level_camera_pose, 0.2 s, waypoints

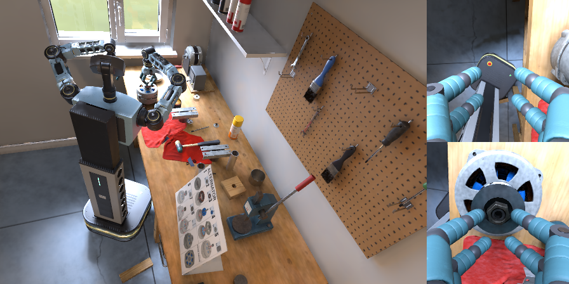R -237 1117 1517, -1 100 0, 87 0 50, 29, tips 19 -22 131, 19 23 131, -19 16 129, -19 -16 129. L -456 1081 1471, -1 100 2, 96 0 29, 36, tips 19 26 131, 19 -26 131, -19 -26 131, -19 25 131. Base. Camera 1281, 14 72 68, 98 -19 0
R441779629499600500587500550029t500500500i500500500m500500500r500500500 L386770618499600502596500529036t500500500i500500500m500500500r500500500 B500500500

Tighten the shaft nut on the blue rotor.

R443779634500600500492500600029i500500501m500506501r500494502 L386770618499600502596501528036r500498500
